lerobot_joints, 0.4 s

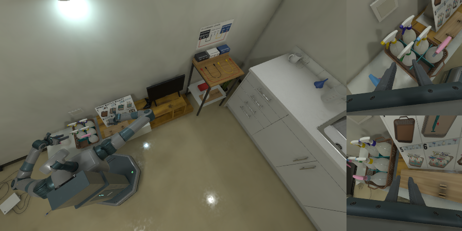R joints 49 83 -80 132 -120 32 74, 461 -309 173, 42 47 -78, -17 -80 -58, 24. L joints 47 43 -50 124 -120 79 12, 578 121 239, 35 -44 -83, -79 -61 -1, 49. Torso joints 396. Base. Camera -426 -447 1708, 32 -30 -90, -61 -79 4
{"right_j1.pos": 49.0, "right_j2.pos": 83.1, "right_j3.pos": -79.6, "right_j4.pos": 131.9, "right_j5.pos": -119.7, "right_j6.pos": 32.3, "right_j7.pos": 73.6, "right_grip.pos": 19, "left_j1.pos": 47.2, "left_j2.pos": 42.7, "left_j3.pos": -49.8, "left_j4.pos": 123.7, "left_j5.pos": -120.0, "left_j6.pos": 78.7, "left_j7.pos": 12.3, "left_grip.pos": 38, "t1.pos": 395.8, "forward.pos": 0.0, "left.pos": 0.0, "turn_left.pos": 0.0}

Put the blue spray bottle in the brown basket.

{"right_j1.pos": 49.0, "right_j2.pos": 83.0, "right_j3.pos": -79.6, "right_j4.pos": 131.9, "right_j5.pos": -119.7, "right_j6.pos": 32.4, "right_j7.pos": 73.6, "right_grip.pos": 19, "left_j1.pos": 44.9, "left_j2.pos": 45.6, "left_j3.pos": -46.2, "left_j4.pos": 124.2, "left_j5.pos": -128.9, "left_j6.pos": 81.6, "left_j7.pos": 27.6, "left_grip.pos": 38, "t1.pos": 395.8, "forward.pos": 0.0, "left.pos": 0.0, "turn_left.pos": 0.0}
